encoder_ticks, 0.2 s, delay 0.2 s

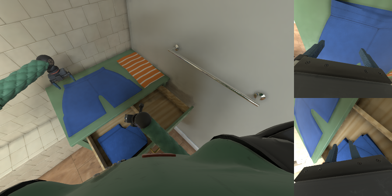R joints -12 13 -36 132 2 -76 50, 464 37 892, 50 39 -78, -6 -88 -47, 36. L joints 54 51 -63 77 76 -84 44, 844 479 920, -5 -10 -99, 39 -92 7, 110. Torso joints 858. Base. Camera 130 -10 1605, 55 -12 -83, -21 -98 0
1912,2191,1640,3549,2076,1189,2613,36,2667,2631,1327,2919,2909,1098,2545,110,858,0,0,2048

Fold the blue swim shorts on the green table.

1912,2192,1640,3550,2076,1188,2613,36,2748,2631,1216,2864,2942,1144,2547,110,858,0,0,2048
